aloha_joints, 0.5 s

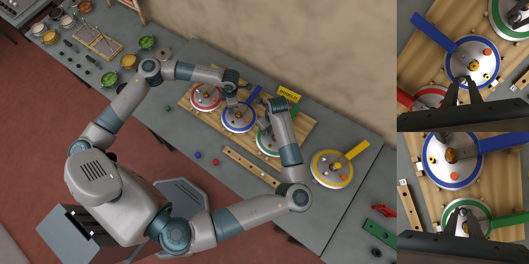R joints 78 37 -68 89 -100 104 159, 668 -249 905, 0 0 -100, 94 -35 0, 25. L joints 94 7 -96 74 -84 86 -156, 668 -34 905, 0 -1 -100, -68 -74 1, 25. Torso joints 642. Base. Camera 216 -345 1961, 22 32 -92, 61 -78 -12
[1.646, 0.130, -1.672, 1.293, -1.471, 1.497, -2.728, 0.19, 1.357, 0.653, -1.193, 1.561, -1.749, 1.808, 2.783, 0.19, 0.642, 0.000, 0.000, 0.000]

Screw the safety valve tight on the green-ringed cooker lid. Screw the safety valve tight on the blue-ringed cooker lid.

[1.646, 0.129, -1.675, 1.292, -1.470, 1.496, -2.677, 0.31, 1.357, 0.653, -1.197, 1.560, -1.747, 1.804, 2.727, 0.31, 0.642, 0.000, 0.000, 0.000]
